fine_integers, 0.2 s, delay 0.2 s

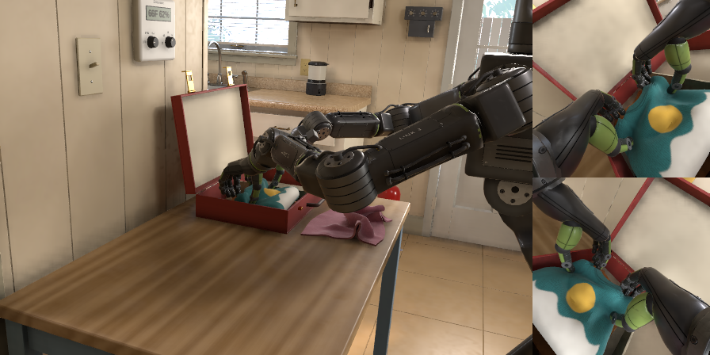R 611 -31 62, 17 21 -96, 90 38 23, 38, tips 14 20 124, 21 73 125, 4 74 125, -13 74 122, -28 76 109. L 613 77 59, 16 -19 -97, -90 37 -22, 44, tips 14 -15 124, 21 -73 125, 4 -73 125, -12 -74 122, -28 -76 110. Base. Camera 99 1202 461, 36 -89 -27, -92 -39 4
61058,-3069,6233,16889,25843,4125,3825,1448,2014,12419,2081,7316,12513,375,7362,12486,-1273,7359,12190,-2762,7606,10948,61349,7732,5941,-17122,25769,-3879,4351,1442,-1492,12401,2084,-7343,12524,375,-7344,12494,-1242,-7401,12160,-2754,-7630,10962,0,0,0

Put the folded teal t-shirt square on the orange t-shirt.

61615,-2820,6396,16886,25840,4131,5056,1469,1407,12419,2081,7930,12515,374,7974,12488,-1274,7993,12191,-2764,8218,10949,61801,7520,6078,-17127,25762,-3886,5233,1513,-1313,12401,2085,-7956,12526,374,-7957,12496,-1243,-8013,12161,-2753,-8243,10962,8,-6,1
